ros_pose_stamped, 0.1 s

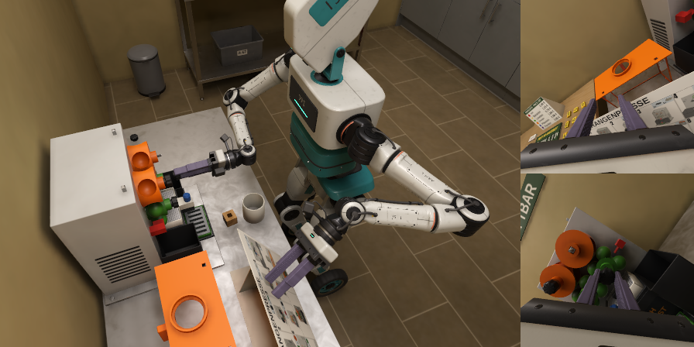R 584 -33 255, 100 2 0, 1 -38 -92, 33. L 435 494 349, 84 23 -50, -6 -86 -50, 52. Base. Camera 598 834 1190, -23 -62 -75, -94 34 0
right_pose: {position: {x: 0.5836, y: -0.0333, z: 0.2548}, orientation: {x: -0.592, y: 0.388, z: -0.585, w: 0.397}}
right_gripper: {position: 0.0334}
left_pose: {position: {x: 0.4350, y: 0.4941, z: 0.3488}, orientation: {x: -0.852, y: 0.149, z: -0.453, w: 0.215}}
left_gripper: {position: 0.0523}
base: {forward: 0.0000, left: 0.0000, turn_left: 0.000}

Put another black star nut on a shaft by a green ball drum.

right_pose: {position: {x: 0.5886, y: -0.0332, z: 0.2548}, orientation: {x: -0.592, y: 0.388, z: -0.585, w: 0.397}}
right_gripper: {position: 0.0228}
base: {forward: 0.0000, left: -0.0001, turn_left: 0.000}
